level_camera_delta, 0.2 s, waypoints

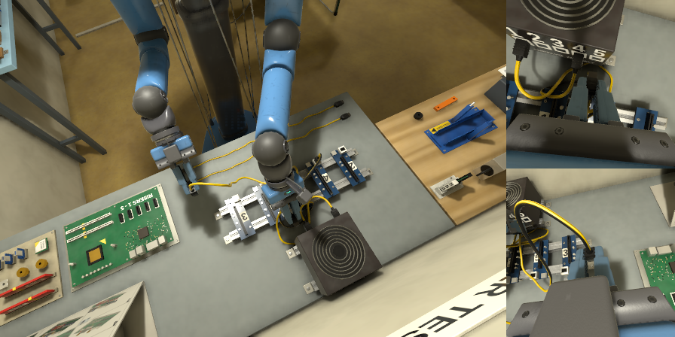R -195 595 218, 34 59 -73, -91 0 -42, 15. L 61 680 160, 25 85 -46, -88 1 -47, 15. Base. Camera 777, -6 91 40, 100 7 0

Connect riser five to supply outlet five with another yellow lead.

R500500500500500500485 L500514495499505500485 B500500500
